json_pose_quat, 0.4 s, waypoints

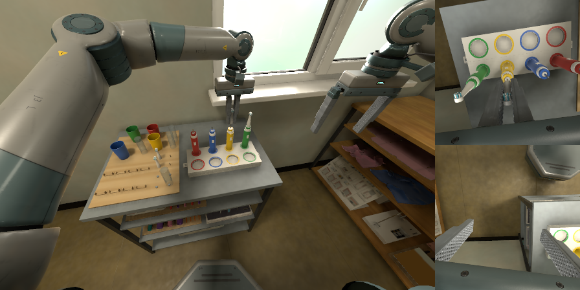R 497 -388 1039, 0 0 -100, 0 100 0, 128. L 635 -67 979, 0 1 -100, -18 98 1, 14. Base. Camera 137 -4 1324, 71 -1 -70, -2 -100 0
{"right": {"position": [0.497, -0.388, 1.039], "rotation": [0.001, -0.001, -1.000, 0.000], "gripper": 0.128}, "left": {"position": [0.635, -0.067, 0.979], "rotation": [0.001, -0.090, 0.996, 0.003], "gripper": 0.014}, "base": [0.000, 0.000, 0.000]}

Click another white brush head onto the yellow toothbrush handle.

{"right": {"position": [0.498, -0.388, 1.039]}, "left": {"position": [0.635, -0.067, 0.962], "rotation": [0.001, -0.089, 0.996, 0.002], "gripper": 0.000}}
